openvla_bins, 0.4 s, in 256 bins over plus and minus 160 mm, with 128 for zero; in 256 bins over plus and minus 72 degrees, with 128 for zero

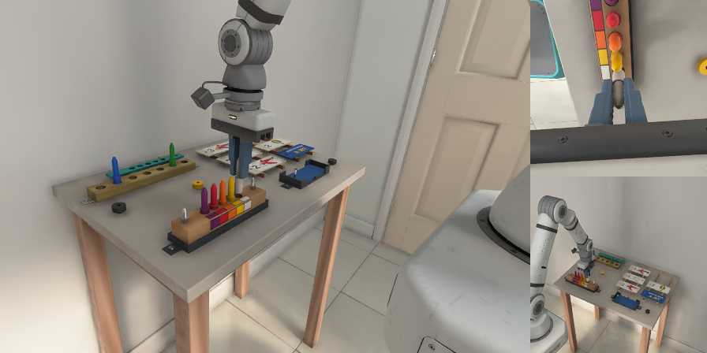R -49 -12 594, -8 91 41, -79 -31 53, 11. Base. Camera 1090, 7 -91 -41

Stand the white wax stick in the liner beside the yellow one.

127 143 134 128 128 128 20 128 128 128
